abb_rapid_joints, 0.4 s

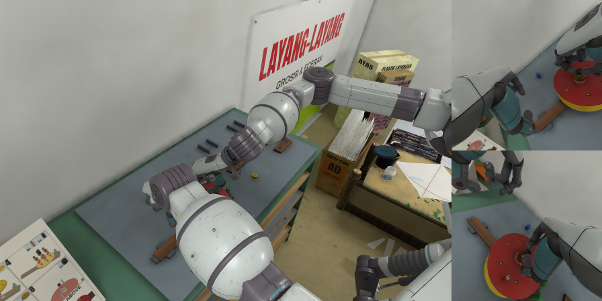R joints 114 10 -94 88 51 -76 79, 783 199 952, -1 0 -100, 100 10 -1, 2, tips 25 41 133, 27 72 135, 8 56 78. L joints 106 61 -77 88 85 -57 0, 833 373 1002, -1 0 -100, -89 45 1, 27, tips 24 -25 133, 25 -91 135, 8 -54 93. Torso joints 442. Base. Camera 499 808 1677, 27 -73 -63, -92 -39 7
T_ROB_R: MoveAbsJ [113.7,9.7,-94.1,87.9,51.0,-75.9,78.9], vmax, fine, tool0;
T_ROB_R: g_MoveTo 2.4;
T_ROB_R: Set_thumb [25.1,41.0,133.4];
T_ROB_R: Set_index [27.0,71.9,135.1];
T_ROB_R: Set_middle [8.5,55.8,78.2];
T_ROB_L: MoveAbsJ [106.5,60.7,-77.4,88.4,84.8,-57.2,0.5], vmax, fine, tool0;
T_ROB_L: g_MoveTo 27.0;
T_ROB_L: Set_thumb [24.3,-25.2,133.2];
T_ROB_L: Set_index [25.0,-91.0,134.7];
T_ROB_L: Set_middle [8.4,-54.1,92.6];
Set_torso [441.7];
Set_base [0.0,0.0,0.0];

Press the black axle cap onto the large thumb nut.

T_ROB_R: MoveAbsJ [113.8,9.9,-94.0,88.0,51.2,-76.1,78.8], vmax, fine, tool0;
T_ROB_R: g_MoveTo 0.3;
T_ROB_R: Set_thumb [25.9,46.1,131.7];
T_ROB_R: Set_index [27.8,67.7,133.1];
T_ROB_R: Set_middle [8.4,55.8,78.1];
T_ROB_L: g_MoveTo 27.4;
T_ROB_L: Set_thumb [25.0,-24.8,133.3];
T_ROB_L: Set_index [25.0,-90.9,134.7];
T_ROB_L: Set_middle [8.4,-54.1,92.8];
Set_base [0.1,0.0,0.0];
